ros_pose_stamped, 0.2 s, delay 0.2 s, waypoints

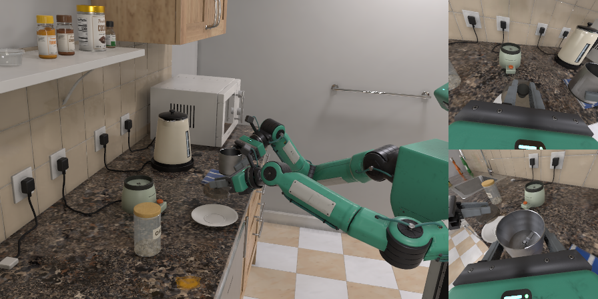R 510 -555 131, 89 2 -46, 2 -100 0, 79. L 643 -435 130, 43 -83 -36, -89 -46 0, 24. Camera 1306 570 649, -53 -78 -32, -83 55 5
right_pose: {position: {x: 0.5105, y: -0.5551, z: 0.1312}, orientation: {x: -0.855, y: -0.011, z: -0.518, w: 0.005}}
right_gripper: {position: 0.0792}
left_pose: {position: {x: 0.6433, y: -0.4349, z: 0.1296}, orientation: {x: 0.707, y: -0.427, z: 0.481, w: 0.294}}
left_gripper: {position: 0.0241}

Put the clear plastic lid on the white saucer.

right_pose: {position: {x: 0.4679, y: -0.6348, z: 0.1238}, orientation: {x: -0.848, y: 0.118, z: -0.512, w: -0.072}}
right_gripper: {position: 0.0692}
left_pose: {position: {x: 0.6484, y: -0.4356, z: 0.0795}, orientation: {x: 0.708, y: -0.425, z: 0.481, w: 0.293}}
left_gripper: {position: 0.0003}
